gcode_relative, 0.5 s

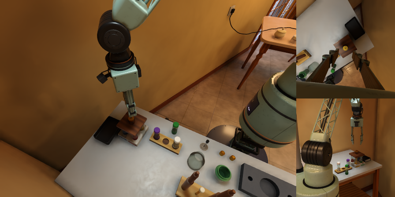R 683 449 251, 0 -2 -100, 73 -68 1, 61. Camera 416 755 771, 32 -56 -76, -88 -47 -2

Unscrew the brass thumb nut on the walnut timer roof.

G91 G1 X0.4 Y5.0 Z0.5
